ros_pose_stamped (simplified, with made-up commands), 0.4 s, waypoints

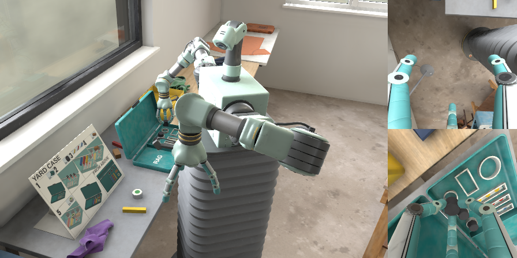R 141 -635 79, -4 7 -100, 13 99 7, 26, tips 0 -21 146, 18 10 146, -19 10 146. L 269 362 447, 0 0 -100, 0 -100 0, 142, tips 0 82 147, 71 -41 147, -71 -41 147. Base. Camera 470 1083 1079, -24 -82 -52, -97 26 4
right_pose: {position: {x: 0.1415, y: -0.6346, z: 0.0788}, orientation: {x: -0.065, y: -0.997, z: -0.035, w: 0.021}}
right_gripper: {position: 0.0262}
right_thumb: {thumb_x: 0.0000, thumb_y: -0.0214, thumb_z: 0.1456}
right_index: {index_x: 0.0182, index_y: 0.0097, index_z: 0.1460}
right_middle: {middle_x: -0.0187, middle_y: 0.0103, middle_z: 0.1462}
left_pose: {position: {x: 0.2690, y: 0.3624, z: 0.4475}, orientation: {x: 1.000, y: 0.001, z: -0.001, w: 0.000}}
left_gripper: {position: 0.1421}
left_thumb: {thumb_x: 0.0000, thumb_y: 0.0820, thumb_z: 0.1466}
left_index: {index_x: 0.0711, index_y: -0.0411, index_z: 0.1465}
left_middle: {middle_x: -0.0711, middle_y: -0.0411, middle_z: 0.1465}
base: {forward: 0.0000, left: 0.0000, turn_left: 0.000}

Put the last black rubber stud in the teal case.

right_pose: {position: {x: 0.1442, y: -0.6322, z: 0.0582}, orientation: {x: -0.064, y: -0.997, z: -0.037, w: 0.021}}
right_gripper: {position: 0.0118}
right_thumb: {thumb_x: 0.0000, thumb_y: -0.0133, thumb_z: 0.1425}
right_index: {index_x: 0.0060, index_y: 0.0034, index_z: 0.1401}
right_middle: {middle_x: -0.0059, middle_y: 0.0038, middle_z: 0.1403}
left_pose: {position: {x: 0.2685, y: 0.3628, z: 0.4475}, orientation: {x: 1.000, y: 0.000, z: 0.000, w: 0.001}}
base: {forward: 0.0001, left: 0.0000, turn_left: 0.000}
